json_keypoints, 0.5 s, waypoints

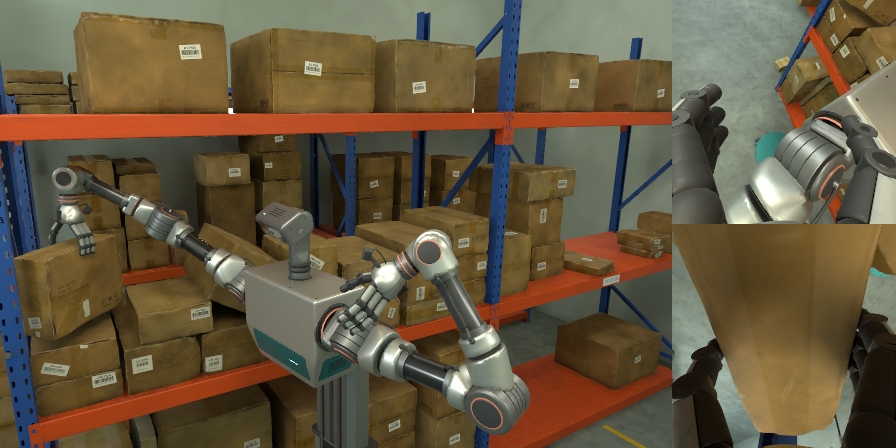R 494 -686 1559, 9 -2 -100, -59 80 -7, 117, tips 0 -67 146, 23 69 147, 0 68 147, -23 67 146. L 151 312 1570, 51 -61 -61, -60 -76 25, 116, tips 0 68 145, 23 -66 147, 0 -66 147, -23 -66 147. Base. Camera 865 1097 1997, -64 -74 -22, -76 65 0
{"right": {"points": [483.7, -683.8, 1678.2, 534.7, -741.1, 1563.2, 453.4, -630.8, 1554.2], "thumb": [0.0, -67.3, 145.9], "index": [23.0, 68.7, 147.4], "middle": [0.0, 67.7, 147.0], "ring": [-23.0, 67.3, 146.4]}, "left": {"points": [88.9, 385.1, 1642.5, 109.8, 260.6, 1586.8, 191.3, 364.4, 1552.4], "thumb": [0.0, 67.9, 145.0], "index": [23.0, -66.0, 146.8], "middle": [0.0, -66.1, 147.0], "ring": [-23.0, -66.0, 147.0]}, "base": [0.0, 0.0, 0.000]}

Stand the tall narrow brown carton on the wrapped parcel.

{"right": {"points": [470.5, -681.6, 1684.2, 524.0, -725.4, 1568.6, 438.1, -638.6, 1560.8], "thumb": [0.0, -38.5, 149.6], "index": [23.0, 58.6, 150.4], "middle": [0.0, 51.4, 149.9], "ring": [-23.0, 43.3, 150.4]}, "left": {"points": [86.9, 387.3, 1642.0, 107.8, 262.6, 1586.5, 189.4, 366.5, 1552.0], "thumb": [0.0, 67.7, 145.1], "index": [23.0, -66.3, 146.7], "middle": [0.0, -66.5, 147.0], "ring": [-23.0, -66.0, 147.4]}}
